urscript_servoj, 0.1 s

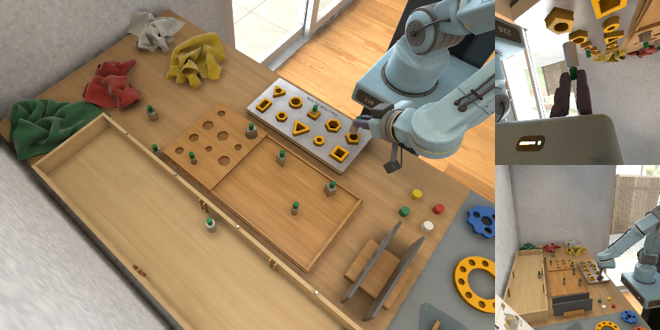R joints -63 37 -54 123 -35 65 109, 410 16 109, -16 -73 -67, 97 -24 2, 11. Torso joints 456. Base. Camera 918 157 737, -35 -36 -87, -68 73 -3
servoj([-1.0913, 0.6502, -0.9357, 2.1460, -0.6164, 1.1290, 1.9096])
rq_move(218)
set_torso([0.456])
set_base([0.000, 0.000, 0.0000])

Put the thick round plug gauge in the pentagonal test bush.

servoj([-1.0828, 0.6726, -0.9166, 2.1611, -0.5895, 1.1016, 1.9306])
rq_move(255)
